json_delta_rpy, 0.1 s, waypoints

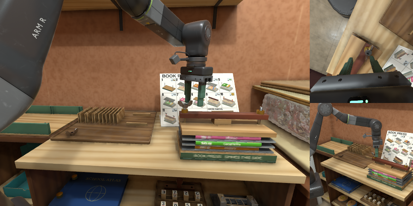R 608 -161 988, 0 0 -100, 47 88 0, 52. Base. Camera 73 -326 1118, 83 51 -24, 52 -85 0

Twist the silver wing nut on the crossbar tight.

{"arm": {"position": {"x": -3.0, "y": -9.1, "z": -0.2}, "rotation": {"roll": 0.1, "pitch": 0.0, "yaw": 1.4}}, "base": {"forward": 0.4, "left": 0.2, "turn_left": 0.0}}
